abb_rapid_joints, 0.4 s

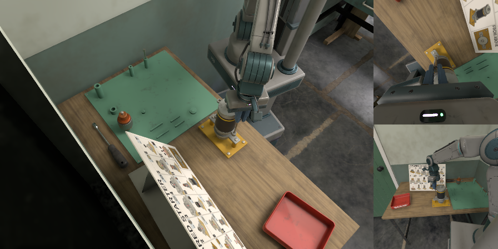R joints -57 15 -4 101 1 65 158, 338 371 186, 0 0 -100, 96 -28 0, 9. Torso joints 424. Camera 701 711 910, -24 -46 -86, -90 44 1
MoveAbsJ [-56.6,14.6,-4.3,100.7,1.3,65.0,158.3], vmax, fine, tool0;
g_MoveTo 9.1;
Set_torso [423.8];

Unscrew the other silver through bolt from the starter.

MoveAbsJ [-50.9,14.0,3.2,101.6,-0.8,64.4,109.8], vmax, fine, tool0;
g_MoveTo 0.0;
